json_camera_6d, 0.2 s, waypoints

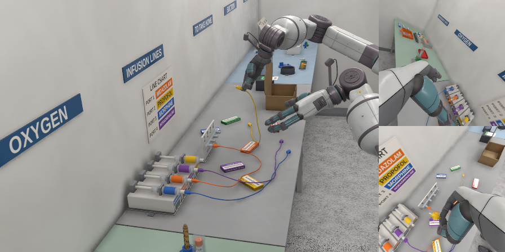R 234 -150 1817, -38 91 -14, 2 16 99, 0, tips 24 47 134, 28 65 136, 9 56 79. L 307 -41 1440, -64 23 73, 56 -51 65, 119, tips 21 13 152, 30 -130 154, 6 -130 154. Base. Camera 907, -7 -92 -38
{"right": {"position": [0.234, -0.150, 1.817], "rotation": [-0.924, -0.373, 0.083, 0.023, 0.163, 0.986], "gripper": 0.000, "thumb": [0.024, 0.047, 0.134], "index": [0.028, 0.065, 0.136], "middle": [0.009, 0.056, 0.079]}, "left": {"position": [0.307, -0.041, 1.440], "rotation": [-0.522, -0.830, -0.197, 0.562, -0.508, 0.652], "gripper": 0.119, "thumb": [0.021, 0.013, 0.152], "index": [0.030, -0.130, 0.154], "middle": [0.006, -0.130, 0.154]}, "base": [0.000, 0.000, 0.000]}

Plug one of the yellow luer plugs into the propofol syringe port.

{"right": {"position": [0.219, -0.092, 1.811], "rotation": [-0.924, -0.339, 0.178, 0.109, 0.213, 0.971], "gripper": 0.000, "thumb": [0.025, 0.054, 0.131], "index": [0.029, 0.059, 0.133], "middle": [0.009, 0.056, 0.079]}, "left": {"position": [0.307, -0.042, 1.440], "rotation": [-0.521, -0.831, -0.197, 0.564, -0.508, 0.651], "gripper": 0.119, "thumb": [0.021, 0.013, 0.152], "index": [0.030, -0.130, 0.154], "middle": [0.006, -0.130, 0.154]}, "base": [0.000, 0.000, 0.000]}
